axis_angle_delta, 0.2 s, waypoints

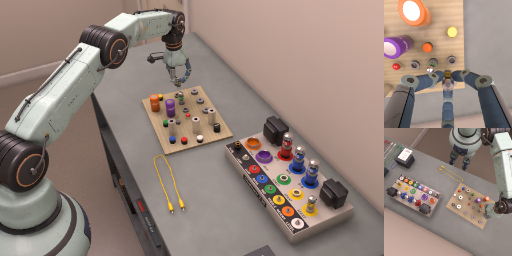R 585 389 94, 5 3 -100, 70 71 6, 15, tips 0 -16 145, 13 8 145, -14 7 145. Base. Camera 84 -777 951, 32 68 -66, 89 -46 -4

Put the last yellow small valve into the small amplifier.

position: 0.4 -4.3 2.8; rotation: -0.31 0.87 -0.39 0.2; gripper: 0.1; thumb: 0.0 1.0 -0.5; index: -1.3 -0.7 -0.8; middle: 1.3 -0.7 -0.8
base: 0.0 0.0 0.0
